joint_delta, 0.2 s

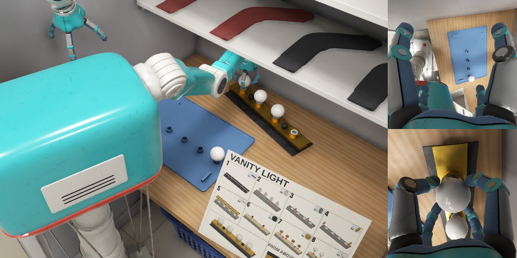R joints 21 43 61 51 1 -98 73, 268 -765 94, -1 -1 -100, -71 -70 1, 52, tips 0 -32 123, 34 0 124, 0 33 123, -33 0 123. L joints 153 20 -95 94 133 -59 -117, 272 -140 510, 32 -19 -93, 78 -50 37, 126, tips 0 73 123, 73 0 123, 0 -73 123, -73 0 123. Torso joints 607. Base. Camera -698 70 1157, 58 -36 -73, -51 -86 2

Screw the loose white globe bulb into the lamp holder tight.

R478517453492561502278501t500500500m500500500r500500500 B500500500
